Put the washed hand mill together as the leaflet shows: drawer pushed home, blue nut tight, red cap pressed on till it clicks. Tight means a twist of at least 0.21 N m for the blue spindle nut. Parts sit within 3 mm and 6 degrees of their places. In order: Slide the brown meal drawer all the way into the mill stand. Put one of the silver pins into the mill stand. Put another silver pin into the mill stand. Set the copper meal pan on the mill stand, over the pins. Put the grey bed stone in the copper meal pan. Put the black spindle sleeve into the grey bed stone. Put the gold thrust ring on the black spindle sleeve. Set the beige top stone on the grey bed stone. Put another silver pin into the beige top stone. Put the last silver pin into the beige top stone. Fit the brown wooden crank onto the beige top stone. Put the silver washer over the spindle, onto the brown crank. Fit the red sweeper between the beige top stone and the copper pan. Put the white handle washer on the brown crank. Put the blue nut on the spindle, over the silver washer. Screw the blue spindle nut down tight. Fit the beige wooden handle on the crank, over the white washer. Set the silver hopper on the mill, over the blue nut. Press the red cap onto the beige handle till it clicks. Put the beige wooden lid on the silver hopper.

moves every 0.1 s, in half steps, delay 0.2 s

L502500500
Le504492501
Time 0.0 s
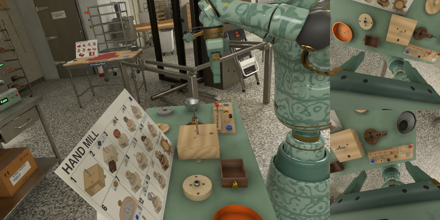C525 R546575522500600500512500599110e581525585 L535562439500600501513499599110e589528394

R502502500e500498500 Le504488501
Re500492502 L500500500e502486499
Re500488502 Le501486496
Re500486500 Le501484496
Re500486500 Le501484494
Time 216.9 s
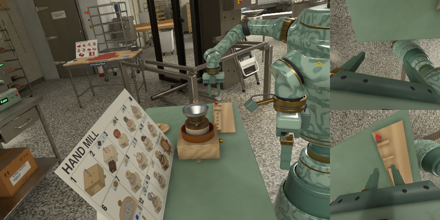C525 R551628553499600499596501473034e611546588 L564599371500600500540500592108e613541318

R514542551500492500500
R507532526
R502518508
R500508500
hold
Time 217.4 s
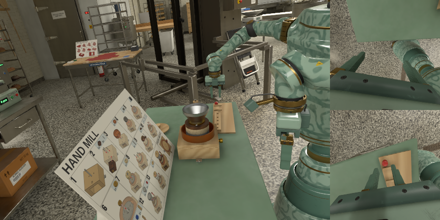C525 R555637568499600499598501481034e616549590 L564599371500600500540500592108e613541318

R502500500
hold
hold
hold
hold
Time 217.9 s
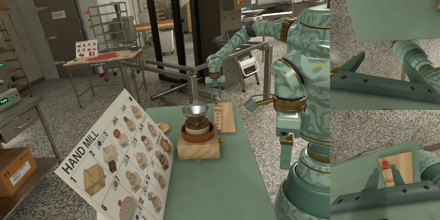C525 R555638568499600500598501481034e616549590 L564599371500600500540500592108e613541318

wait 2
R500512500
R500526500
R500536500
R500536500e484516495
R500530500e490512496
R500520500e490510496
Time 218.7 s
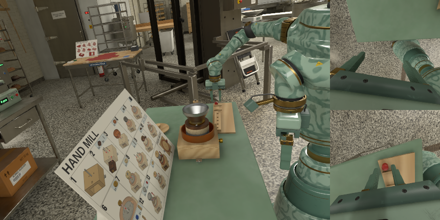C525 R555644568499600500598501481034e614550589 L564599371500600500540500592108e613541318

Re496504498
R502502500
hold
R500500500500500500475
hold
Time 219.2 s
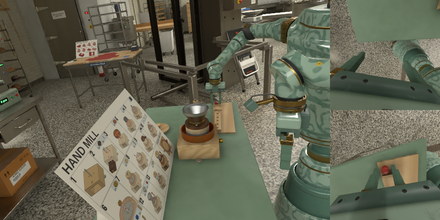C525 R555647568499600500598501481034e612552588 L564599371500600500540500592108e613541318

hold
hold
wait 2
R500478496
R495454488500498500500
R484440461500494500500
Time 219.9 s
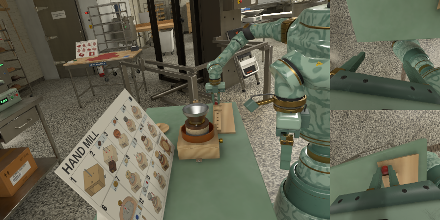C525 R555647568499600500598500481019e612552588 L564599371500600500540500592108e613541318

R471436431500492498500
R460438414502490498500
R458444408500488500500
R458446406500488500500
R458444406500488500500
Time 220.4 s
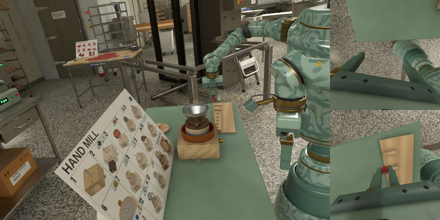C525 R548632553500600500599500487019e608549587 L564599371500600500540500592108e613541318

R458446406500488500500e428472459
R458446404498488500500
R458444406498490500500
R458444406498490500500
R460446406500488500500
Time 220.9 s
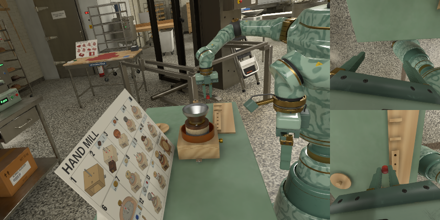C525 R537617529500600500600500498019e590543578 L564599371500600500540500592108e613541318

R458444404500488500500
R458444404500488500500
R458446408500488500500
R460448412498488502500
R462452418498490502500
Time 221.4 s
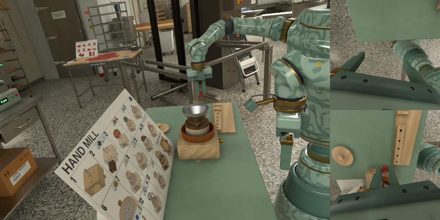C525 R526603504500600500600500508019e573536560 L564599371500600500540500592108e613541318

R471470437500492502500
R482488457500494500500
R491502478
R498506494
hold
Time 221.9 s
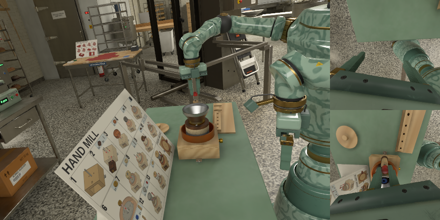C525 R519595487500600500599500515019e564531543 L564599371500600500540500592108e613541318

hold
R500500500
hold
hold
hold
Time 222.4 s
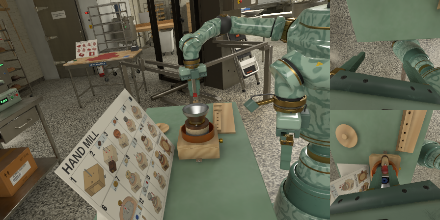C525 R519596487500600500599500516019e564532542 L564599371500600500540500592108e613541318

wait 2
R502508502
R502518504500500502500
R502520504
R502514502
R502512500
R502514500
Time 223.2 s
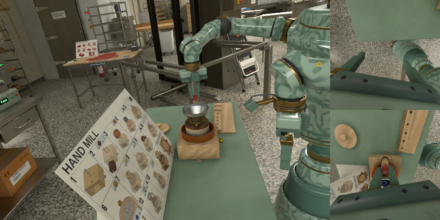C525 R519599487499600500599501515019e564534543 L564599371500600500540500592108e613541318

hold
R502506502
hold
hold
R502506502
R502510502
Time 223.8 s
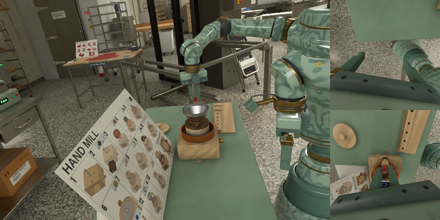C525 R519601487499600500599501515019e564535543 L564599371500600500540500592108e613541318

R502514502
R502518502
R502516502
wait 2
R502506502
R502498500
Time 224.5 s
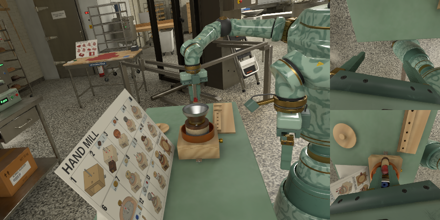C525 R519602487498600500599502515019e564535543 L564599371500600500540500592108e613541318

R502496500
R502494500
hold
hold
R502496500500500500515
R502498500
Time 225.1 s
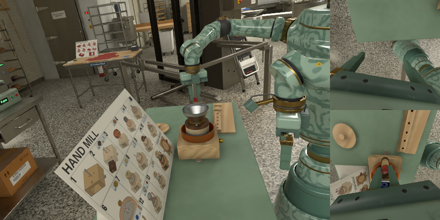C525 R519602487499600500599501515019e564535543 L564599371500600500540500592108e613541318

hold
hold
hold
hold
R502500500
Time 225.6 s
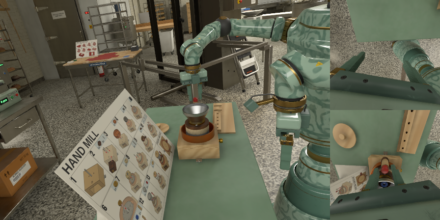C525 R519602487499600500599501515034e564535543 L564599371500600500540500592108e613541318

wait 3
R500480500
R498464504500498500508
R487464525500494500500
R472482549500490500500
R463518564500488498500
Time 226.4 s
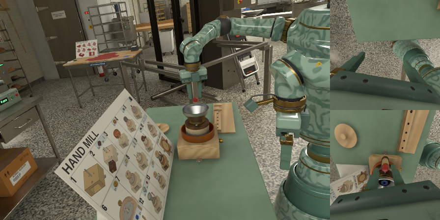C525 R519598487499600500599501516042e564533543 L564599371500600500540500592108e613541318

R459552568500486498500
R461570566500486500500
R465574562500486502500
R472576549500490502500
R481574533502494500500
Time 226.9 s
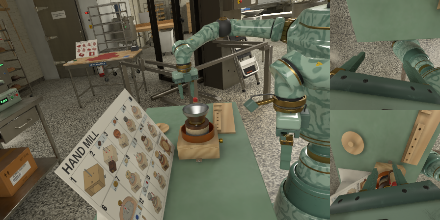C525 R509605502500600499596500527042e565537547 L564599371500600500540500592108e613541318

R491558516502496500500
R496538504500498502500
R500518500
hold
hold
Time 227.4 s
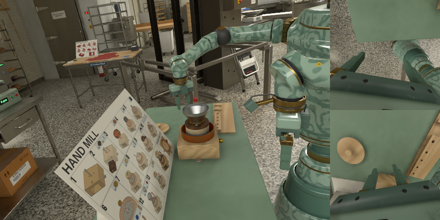C525 R505621509500600500595500532042e564547546 L564599371500600500540500592108e613541318

hold
B501500500
B504500500
B508499500
B511499500
B515498500
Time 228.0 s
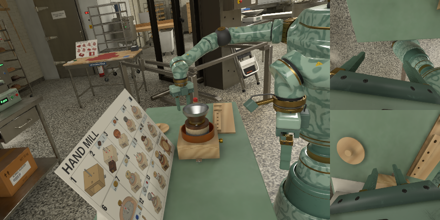C525 R504622509499600500595501532042e564547547 L563599371500600500540500592108e612541318

B519498500
B522498500
B524498500
B526497500
B527497500
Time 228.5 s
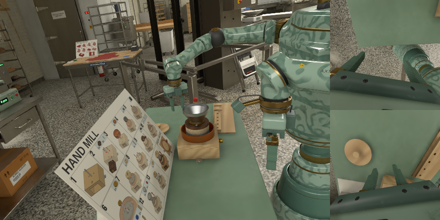C525 R496622510499600500595501532042e555547548 L555599372500600500540500592108e604541319

B528498500
B527498500
B526497500
B524497500
B523498500
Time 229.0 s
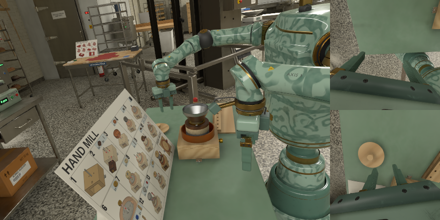C525 R480622512500600500595500532042e539547549 L539599373500600500540500592108e588541320

B519498500
B516499501
B512499501
B508499500
hold
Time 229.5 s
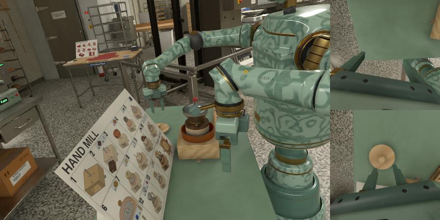C525 R470622513500600500595500532042e529547550 L529599374500600500539500592108e578541321

hold
hold
hold
hold
R498522500
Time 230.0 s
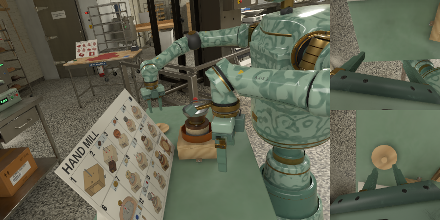C525 R469622513500600500595501532042e528547550 L528599375500600500540500592108e577541321

R498544498
R498556498
R500554500
R500538500
R502520500
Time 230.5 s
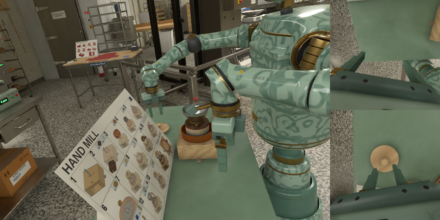C525 R468629513500600500595500532042e528552548 L528599375500600500540500592108e577541321

R500506500
hold
hold
hold
R500512500
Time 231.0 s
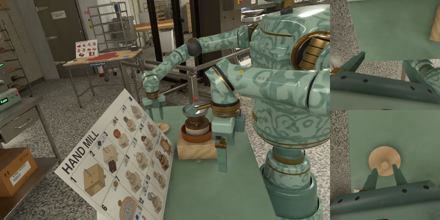C525 R468635513500600500595500532042e527555547 L528599375500600500540500592108e577541321

R500528498
R500538498
R500538500
R500532500
R500522500
hold
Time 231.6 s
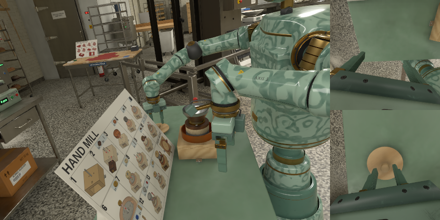C525 R468643513500600500595500532042e527560544 L528599375500600500540500592108e577541321

hold
hold
R500500500502500500472
hold
hold
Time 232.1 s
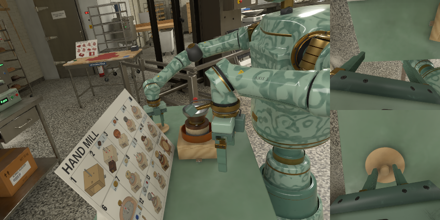C525 R468645513500600500595500532042e527561544 L528599375500600500540500592108e577541321

hold
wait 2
R502476502
R502450502
R500418500
R500396498
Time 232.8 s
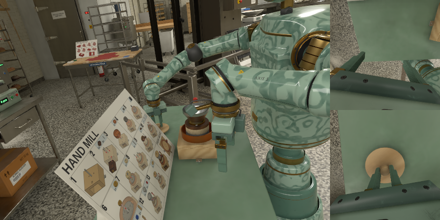C525 R468644512500600501595500532025e527560544 L528599375500600500540500592108e577541321

R500384500
R504382498
R513386487
R527392471
R546410452
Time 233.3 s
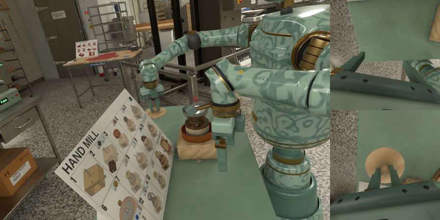C525 R468615512499600501595501532025e529541550 L528599375500600500539500592108e577541321

R563432435
R575456423498500498500
R581472417
R582478414
R582478414
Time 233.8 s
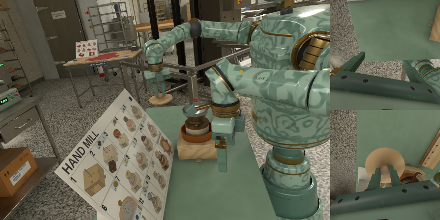C525 R483597498499600500595501532025e530531551 L528599375500600500540500592108e577541321

R584478414
R583480416
R581480417
R579480421
R565490435
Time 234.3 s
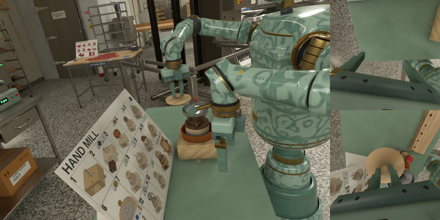C525 R502592478499600500595500532025e528528545 L528599375500600500540500592108e577541321

R548500452
R527508473
R510510490
hold
hold
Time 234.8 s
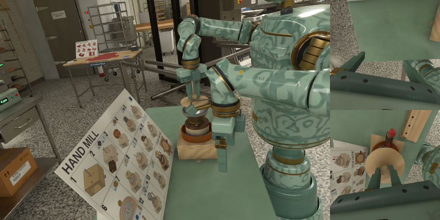C525 R517591463500600500595500532025e525528534 L528599375500600500540500592108e577541321

hold
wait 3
R500512504
R500524506500500502500
R500524504
R502516502
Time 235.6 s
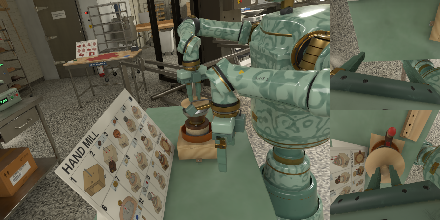C525 R516594463500600500595500532025e525529535 L528599375500600500539500592108e577541321

R502514500
R502514500
R500510500
hold
hold
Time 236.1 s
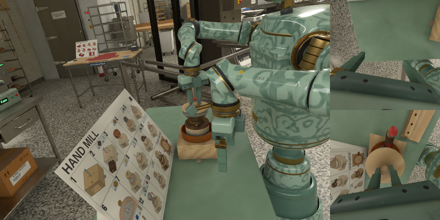C525 R516598464499600500595501532025e525531535 L528599375500600500540500592108e577541321

R500500500500500500517
hold
hold
hold
hold
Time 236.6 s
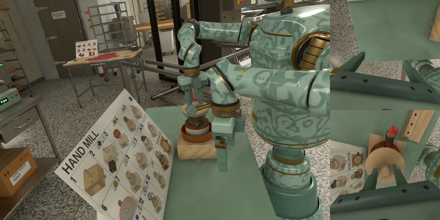C525 R516598464500600500595500532042e525531535 L528599375500600500540500592108e577541321

hold
R502480500
R502456500
R500426506
R503408516
R508418546
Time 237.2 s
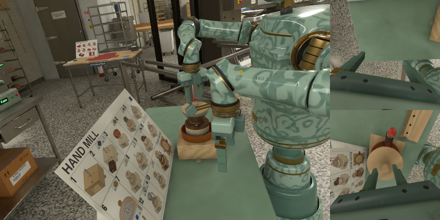C525 R516590464499600500595500532042e526526535 L528599375500600500540500592108e577541321

R513444576500498500500
R516482597
R518514603
R520532605
R520534605502498498500
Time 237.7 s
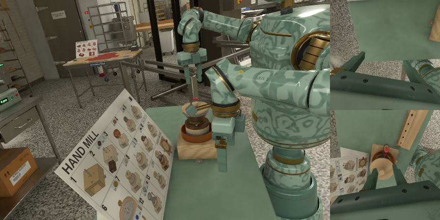C525 R519579480499600500594501533042e533520549 L528599375500600500540500592108e577541321

R521536607
R519536607
R518536605500498500500
R518536605
R521536607
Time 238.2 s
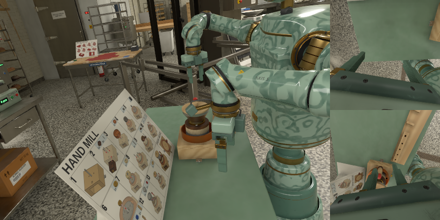C525 R523587507499600500594501534042e548527573 L528599375500600500540500592108e577541321

R520536605502498498500
R518534597
R516530587
R513522566
R510516544
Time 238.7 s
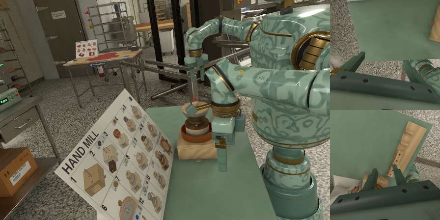C525 R528596534500600499594500535042e571537590 L528599375500600500540500592108e577541321

R505508522
hold
hold
hold
hold
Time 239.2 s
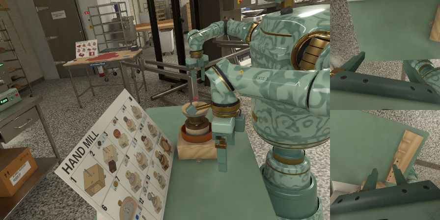C525 R529599541500600500594500535042e580541593 L528599375500600500540500592108e577541321

hold
hold
hold
hold
hold
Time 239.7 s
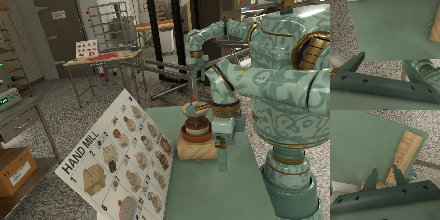C525 R529599541500600500594500535042e580541593 L528599375500600500540500592108e577541321

hold
hold
hold
hold
hold
